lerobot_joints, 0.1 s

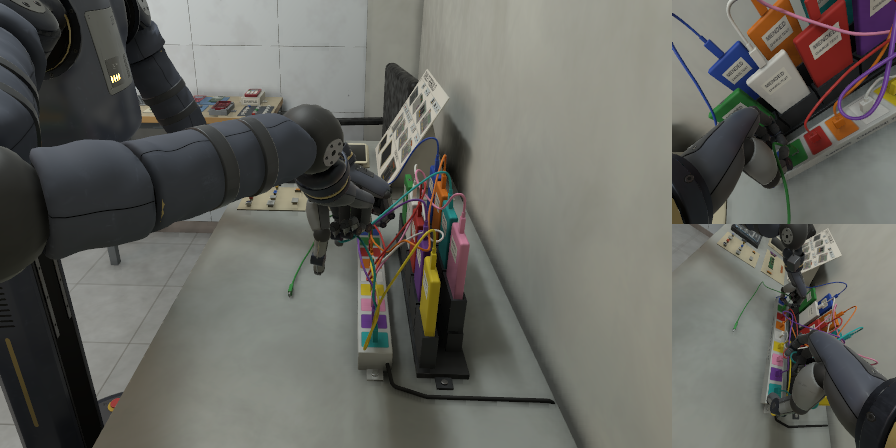R joints 50 69 -63 119 87 -53 -23, 434 -214 913, 0 0 -100, 42 91 0, 44, tips 15 6 120, 15 87 121, 7 43 74, -10 40 66, -21 39 59. L joints 19 13 -32 101 7 -74 27, 544 79 802, 3 -5 -100, -99 15 -4, 0, tips 17 -38 106, 19 -53 109, 7 -45 62, -10 -43 56, -22 -42 51. Torso joints 706. Base. Camera 382 -842 1265, 9 90 -44, 100 -9 1
{"right_j1.pos": 50.3, "right_j2.pos": 69.1, "right_j3.pos": -62.6, "right_j4.pos": 119.0, "right_j5.pos": 86.9, "right_j6.pos": -52.7, "right_j7.pos": -22.9, "right_grip.pos": 46, "right_thumb_x.pos": 15.3, "right_thumb_y.pos": 5.9, "right_thumb_z.pos": 120.2, "right_index_x.pos": 15.3, "right_index_y.pos": 87.1, "right_index_z.pos": 120.7, "right_middle_x.pos": 6.6, "right_middle_y.pos": 43.1, "right_middle_z.pos": 73.9, "right_ring_x.pos": -10.1, "right_ring_y.pos": 39.9, "right_ring_z.pos": 65.9, "right_little_x.pos": -21.3, "right_little_y.pos": 39.3, "right_little_z.pos": 59.2, "left_j1.pos": 19.0, "left_j2.pos": 12.8, "left_j3.pos": -31.9, "left_j4.pos": 100.9, "left_j5.pos": 6.6, "left_j6.pos": -73.6, "left_j7.pos": 27.2, "left_grip.pos": 0, "left_thumb_x.pos": 17.2, "left_thumb_y.pos": -38.1, "left_thumb_z.pos": 106.3, "left_index_x.pos": 18.8, "left_index_y.pos": -53.2, "left_index_z.pos": 109.0, "left_middle_x.pos": 6.5, "left_middle_y.pos": -44.8, "left_middle_z.pos": 62.4, "left_ring_x.pos": -10.1, "left_ring_y.pos": -43.3, "left_ring_z.pos": 55.7, "left_little_x.pos": -21.9, "left_little_y.pos": -41.7, "left_little_z.pos": 51.0, "t1.pos": 705.6, "forward.pos": 0.0, "left.pos": 0.0, "turn_left.pos": 0.0}

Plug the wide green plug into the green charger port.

{"right_j1.pos": 50.3, "right_j2.pos": 69.0, "right_j3.pos": -62.6, "right_j4.pos": 118.9, "right_j5.pos": 87.0, "right_j6.pos": -52.8, "right_j7.pos": -23.0, "right_grip.pos": 45, "right_thumb_x.pos": 14.7, "right_thumb_y.pos": 6.2, "right_thumb_z.pos": 119.9, "right_index_x.pos": 15.4, "right_index_y.pos": 87.4, "right_index_z.pos": 120.9, "right_middle_x.pos": 6.6, "right_middle_y.pos": 43.1, "right_middle_z.pos": 74.0, "right_ring_x.pos": -10.2, "right_ring_y.pos": 39.7, "right_ring_z.pos": 65.9, "right_little_x.pos": -21.7, "right_little_y.pos": 39.3, "right_little_z.pos": 58.5, "left_j1.pos": 18.7, "left_j2.pos": 12.9, "left_j3.pos": -32.0, "left_j4.pos": 100.4, "left_j5.pos": 6.5, "left_j6.pos": -73.1, "left_j7.pos": 27.2, "left_grip.pos": 0, "left_thumb_x.pos": 21.3, "left_thumb_y.pos": -62.9, "left_thumb_z.pos": 88.3, "left_index_x.pos": 24.8, "left_index_y.pos": -29.2, "left_index_z.pos": 88.7, "left_middle_x.pos": 6.5, "left_middle_y.pos": -44.8, "left_middle_z.pos": 62.4, "left_ring_x.pos": -10.4, "left_ring_y.pos": -42.8, "left_ring_z.pos": 55.8, "left_little_x.pos": -21.4, "left_little_y.pos": -41.1, "left_little_z.pos": 51.2, "t1.pos": 705.2, "forward.pos": 0.0, "left.pos": 0.0, "turn_left.pos": 0.0}
